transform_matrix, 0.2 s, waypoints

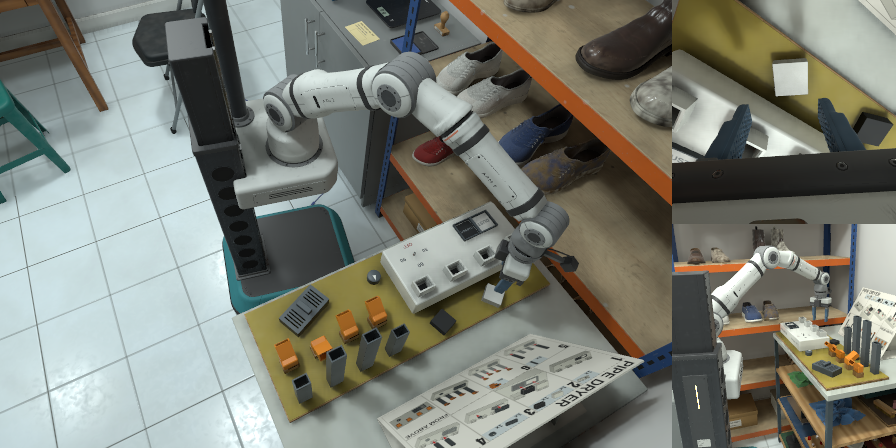R 438 -551 112, 1 1 -100, -63 -78 -1, 62. Base. Camera -70 -888 1044, 15 51 -84, 97 -25 2
matrix: 0.778 -0.629 0.005 0.438 -0.629 -0.778 0.012 -0.551 -0.003 -0.013 -1.000 0.112; gripper: 0.062
base: 0.000 0.000 0.000

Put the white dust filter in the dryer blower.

matrix: 0.767 -0.642 0.003 0.440 -0.642 -0.767 0.001 -0.561 0.001 -0.003 -1.000 0.084
base: -0.001 0.000 0.000
